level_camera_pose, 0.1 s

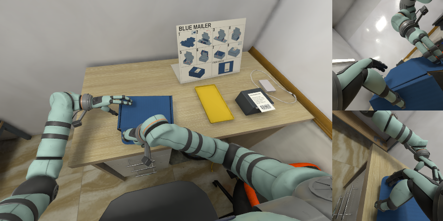R -105 510 194, 1 100 4, -92 0 38, 53, tips 13 7 104, 17 75 105, 4 70 105. L -168 462 323, 66 74 12, -73 67 -13, 81, tips 13 10 103, 17 -89 104, 3 -90 105. Base. Head -12 47. Camera 573, 3 82 57, 100 -3 0
R474628298501600504408500538053t500500500i500500500m500500500 L458615331566574512427567487081t500500500i500500500m500500500 B500500500 E500500

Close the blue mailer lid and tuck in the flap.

R474632301502600503408500538055i500497500m499504501 L458616331566574512427568487081i501500501
